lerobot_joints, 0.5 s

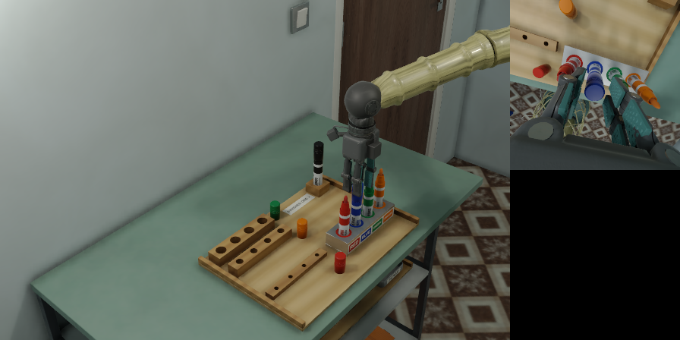R joints 110 46 68 110 101 79 -116, 700 -177 180, 0 0 -100, -5 -100 0, 38. Torso joints 653. Camera 42 979 1105, 54 -63 -56, -77 -64 -3
{"j1.pos": 109.8, "j2.pos": 45.7, "j3.pos": 68.3, "j4.pos": 110.1, "j5.pos": 100.8, "j6.pos": 79.0, "j7.pos": -116.4, "grip.pos": 34, "t1.pos": 652.6}

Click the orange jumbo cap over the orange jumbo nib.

{"j1.pos": 110.6, "j2.pos": 45.7, "j3.pos": 68.6, "j4.pos": 110.0, "j5.pos": 101.5, "j6.pos": 79.7, "j7.pos": -116.5, "grip.pos": 33, "t1.pos": 653.0}
